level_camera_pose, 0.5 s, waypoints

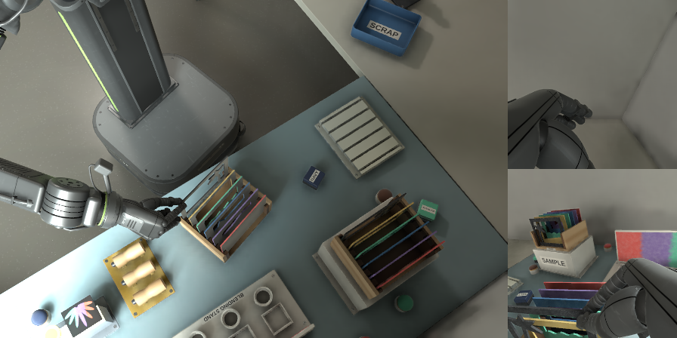R -150 878 259, 57 64 52, 68 -1 -74, 0, tips 13 34 105, 14 45 106, 5 36 57, -8 34 51, -18 34 46. L 217 616 662, 46 50 -73, -85 2 -52, 81, tips 13 10 103, 18 -89 104, 3 -89 105, -11 -90 102, -24 -88 86. Base. Camera 1030, -1 94 35, 100 1 0
R462720315557564552568499426000t500500500i500500500m500500500r500500500l500500500 L554654416546550427415502448081t500500500i500500500m500500500r500500500l500500500 B500500500

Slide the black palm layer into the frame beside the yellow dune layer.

R463720315556565551568498427000t501507498i501492497m500500501r501499501
